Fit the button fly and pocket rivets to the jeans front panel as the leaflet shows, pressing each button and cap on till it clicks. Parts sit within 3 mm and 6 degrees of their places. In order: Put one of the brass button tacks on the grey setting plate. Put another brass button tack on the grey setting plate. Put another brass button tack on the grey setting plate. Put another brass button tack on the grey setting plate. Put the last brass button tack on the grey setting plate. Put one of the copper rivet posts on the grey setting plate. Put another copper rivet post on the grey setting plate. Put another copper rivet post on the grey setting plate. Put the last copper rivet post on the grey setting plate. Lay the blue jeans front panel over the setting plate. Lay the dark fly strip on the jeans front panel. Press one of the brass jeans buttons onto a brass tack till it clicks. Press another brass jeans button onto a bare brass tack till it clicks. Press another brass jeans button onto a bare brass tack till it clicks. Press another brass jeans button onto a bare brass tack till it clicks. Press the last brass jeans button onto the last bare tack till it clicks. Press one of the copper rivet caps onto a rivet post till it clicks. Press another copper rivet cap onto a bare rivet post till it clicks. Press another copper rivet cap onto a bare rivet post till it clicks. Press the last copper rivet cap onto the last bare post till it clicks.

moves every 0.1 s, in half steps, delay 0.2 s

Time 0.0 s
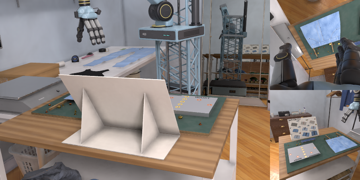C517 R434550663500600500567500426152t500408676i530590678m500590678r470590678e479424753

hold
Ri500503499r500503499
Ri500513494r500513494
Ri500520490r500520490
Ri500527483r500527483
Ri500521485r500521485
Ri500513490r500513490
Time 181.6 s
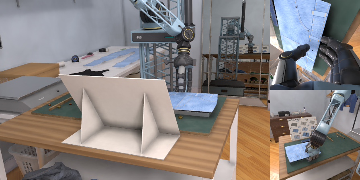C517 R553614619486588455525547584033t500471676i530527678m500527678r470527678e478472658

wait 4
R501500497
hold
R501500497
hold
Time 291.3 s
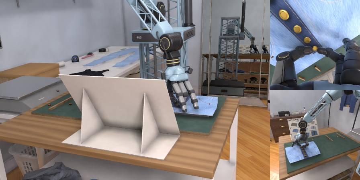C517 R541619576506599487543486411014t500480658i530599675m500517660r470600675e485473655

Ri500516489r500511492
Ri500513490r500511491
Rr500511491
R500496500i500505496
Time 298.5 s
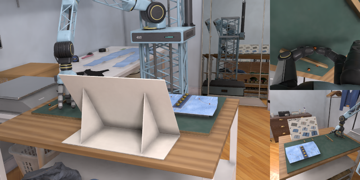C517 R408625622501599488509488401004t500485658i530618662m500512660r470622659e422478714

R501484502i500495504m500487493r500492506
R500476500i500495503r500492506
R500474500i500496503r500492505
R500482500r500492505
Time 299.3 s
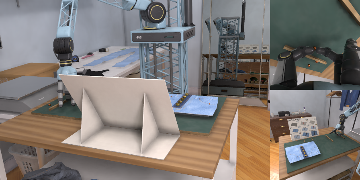C517 R408620622501599488509488401003t500485658i530605672m500512660r470602673e423474715

R516480496
R536462490
R569456480e528456488
R596462472e538454473
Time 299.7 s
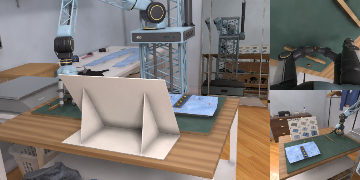C517 R412617621501599488509488401003t500485658i530603674m500512660r470599675e425471715

R620476466e549456456
R630484464e554460444
R635492461499500498500e558468438
R634498463e560472437
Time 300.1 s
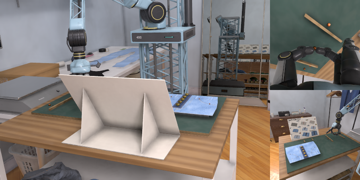C517 R435611614501599488509488401003t500485658i530603674m500512660r470599675e435461707

R636500463e563478435
R636498462e565482434
R635498461e569484434
R634500463e572488435
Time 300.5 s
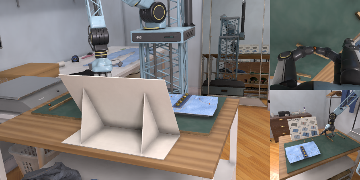C517 R462610607501599487509487401003t500485658i530603674m500512660r470599675e448456693

R634500463e573492437
R634498463e574494439
R636498463e578496441
R636498463e579502443
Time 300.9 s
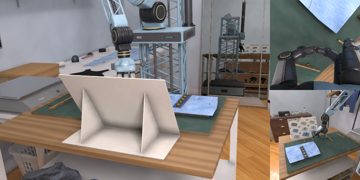C517 R490610599501599488509488401003t500485658i530603674m500512660r470599675e464454680

R636500462e579506445
R633498462e579508447
R634498463e580512451
R634498463e581514453
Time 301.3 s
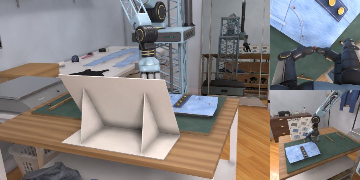C517 R519610591501599488509488401003t500485658i530603674m500512660r470599675e480455668

R634500463e582518455
R633502462e581522456
R634506463e581530457
R630508464
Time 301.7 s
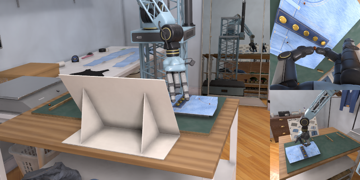C517 R546610584501599488509488401003t500485658i530603674m500512660r470599675e497459658

R615512469
R593516474
R561518484
R536518490
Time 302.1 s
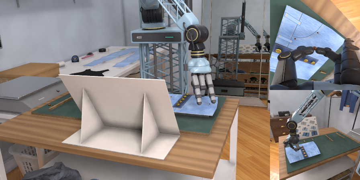C517 R570613577501599488509488401003t500485658i530603674m500512660r470599675e513466651

R514512497
R505506497
R500502500499500498500
hold
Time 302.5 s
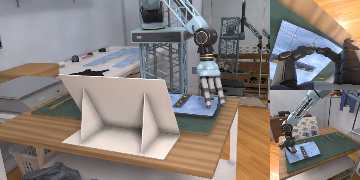C517 R575616576501599488509488401003t500485658i530603674m500512660r470599675e517469649

hold
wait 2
R502502499
R504504500
R508506503
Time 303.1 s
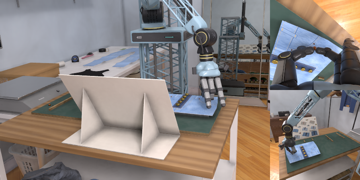C517 R575616576501599488509488401003t500485658i530603674m500512660r470599675e517469649

R508506503
R508508503
R504508500
R503506501
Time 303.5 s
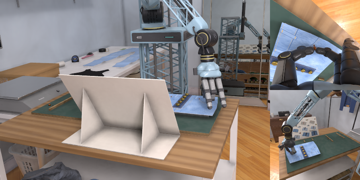C517 R577617576501599488509488401003t500485658i530603674m500512660r470599675e519470648

R500504500e496506497
R498504501e495506498
R498506501e496506497
R500504500
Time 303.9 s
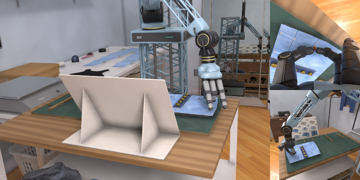C517 R577619576501599488509488401003t500485658i530603674m500512660r470599675e518471648

R500504500
R500504500
R500504500
R500504500
